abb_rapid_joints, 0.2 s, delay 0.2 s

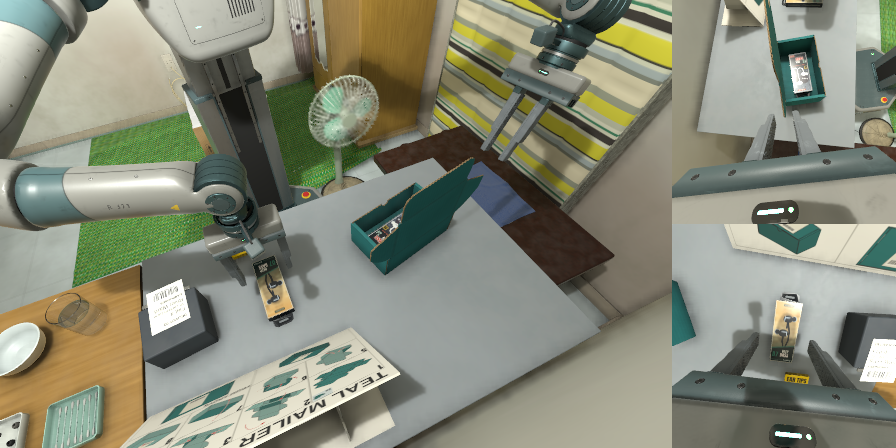R joints 70 42 -90 106 71 -81 79, 559 -211 97, 0 0 -100, -22 -97 0, 91. L joints 76 49 -77 76 104 -79 -65, 691 305 233, 0 -44 -90, -100 -1 0, 32. Torso joints 783. Base. Camera 916 -241 661, -51 31 -80, 58 81 -6
T_ROB_R: MoveAbsJ [69.8,41.8,-90.3,106.2,71.2,-81.0,78.8], vmax, fine, tool0;
T_ROB_R: g_MoveTo 91.1;
T_ROB_L: MoveAbsJ [76.2,48.7,-77.0,76.5,103.8,-78.5,-65.2], vmax, fine, tool0;
T_ROB_L: g_MoveTo 31.8;
Set_torso [783.3];
Set_base [0.0,0.0,0.0];

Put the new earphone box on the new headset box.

T_ROB_R: MoveAbsJ [67.9,41.1,-90.9,104.1,69.6,-79.2,77.9], vmax, fine, tool0;
T_ROB_R: g_MoveTo 84.1;
T_ROB_L: MoveAbsJ [76.2,48.7,-77.0,76.4,103.8,-78.6,-65.2], vmax, fine, tool0;
